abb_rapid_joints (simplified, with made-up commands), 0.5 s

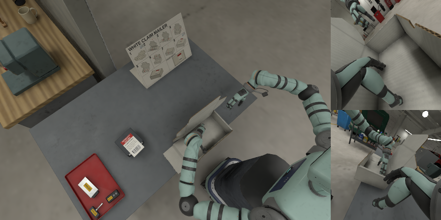R joints 59 61 -36 99 134 -80 -5, 501 -150 916, -21 25 -95, 34 93 17, 55, tips 13 6 104, 18 73 106, 4 73 105. L joints 58 47 -44 99 99 -73 -3, 523 91 813, 1 -3 -100, -29 96 -3, 81, tips 13 8 102, 18 -89 104, 4 -90 105. Torso joints 175. Base. Camera 462 416 1887, 27 -24 -93, -65 -76 0
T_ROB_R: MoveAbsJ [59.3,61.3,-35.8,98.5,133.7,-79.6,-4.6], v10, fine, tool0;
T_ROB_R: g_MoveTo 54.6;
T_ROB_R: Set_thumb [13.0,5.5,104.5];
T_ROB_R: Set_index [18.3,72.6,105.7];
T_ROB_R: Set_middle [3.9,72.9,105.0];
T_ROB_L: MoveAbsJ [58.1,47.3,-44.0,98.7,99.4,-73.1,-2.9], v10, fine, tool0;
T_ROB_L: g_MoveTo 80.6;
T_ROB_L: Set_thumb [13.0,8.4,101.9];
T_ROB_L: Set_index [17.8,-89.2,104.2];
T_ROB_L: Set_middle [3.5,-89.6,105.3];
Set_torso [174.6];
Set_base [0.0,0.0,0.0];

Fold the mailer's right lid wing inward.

T_ROB_R: MoveAbsJ [56.7,60.2,-33.3,86.6,145.7,-79.2,-2.6], v100, fine, tool0;
T_ROB_R: g_MoveTo 55.2;
T_ROB_R: Set_thumb [13.0,5.3,104.5];
T_ROB_R: Set_index [18.1,72.0,105.6];
T_ROB_R: Set_middle [3.9,73.0,105.0];
T_ROB_L: MoveAbsJ [57.8,46.6,-44.8,97.1,99.6,-73.6,-4.3], v20, fine, tool0;
T_ROB_L: g_MoveTo 69.8;
T_ROB_L: Set_thumb [7.2,4.9,101.9];
T_ROB_L: Set_index [17.8,-89.0,104.3];
T_ROB_L: Set_middle [6.5,-81.2,107.1];
Set_torso [173.8];
Set_base [-0.1,-0.1,0.0];
